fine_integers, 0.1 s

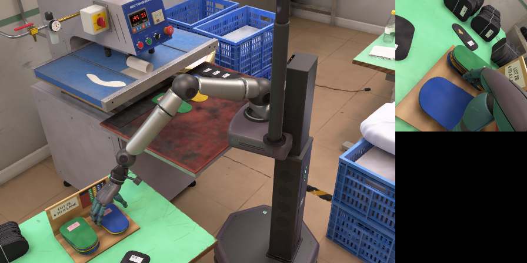R 436 596 59, 0 2 -100, 30 95 2, 96, tips 15 -18 121, 21 111 121, 4 112 123, -13 113 119, -28 109 99. Base. Camera -477 1481 1296, 41 -71 -58, -88 -47 -5
43566,59627,5941,-4818,-31037,-253,9600,1524,-1782,12054,2093,11137,12148,390,11219,12254,-1302,11261,11878,-2821,10920,9898,0,0,0

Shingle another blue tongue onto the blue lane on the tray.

43741,60308,3920,-4692,-31130,-597,9600,1530,-1774,12058,2088,11140,12145,395,11236,12251,-1298,11277,11873,-2826,10933,9889,4,-4,0
